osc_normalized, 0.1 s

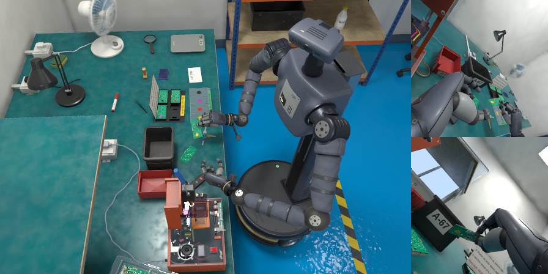R 437 -236 115, 87 -30 -39, 44 13 89, 0, tips 15 41 124, 17 53 126, 6 45 63, -10 42 56, -22 41 51. L 463 29 181, -27 -95 -13, -96 25 11, 27, tips 15 -18 124, 15 -76 125, 6 -43 74, -10 -40 66, -21 -39 59. Base. Camera 758 838 1542, -19 -56 -81, -95 32 0

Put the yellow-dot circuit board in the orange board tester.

[-0.012, 0.141, 0.027, -0.055, -0.033, 0.020, 1.00, 0.000, 0.000, 0.000, 0.000, 0.000, 0.000, 0.000, 0.000, 0.000, 0.000, 0.000, 0.000, 0.000, 0.000, 0.000, 0.000, 0.000, 0.000, 0.000, 0.000, 0.000, 0.44, 0.000, 0.000, 0.000, 0.000, 0.000, 0.000, 0.000, 0.000, 0.000, 0.000, 0.000, 0.000, 0.000, 0.000, 0.000, 0.000, 0.000, 0.000]
